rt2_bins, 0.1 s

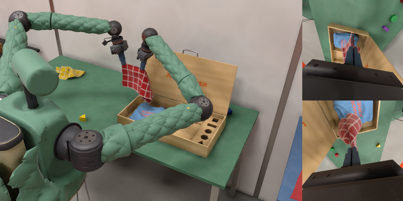R 783 -36 332, -1 24 -97, -100 -4 0, 2. L 778 96 332, 1 -24 -97, 100 4 0, 2. Base. Camera -529 -908 1172, 70 44 -56, 53 -85 0

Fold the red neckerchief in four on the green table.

0 128 128 128 128 128 128 244 128 128 128 128 128 128 245 128 128 128
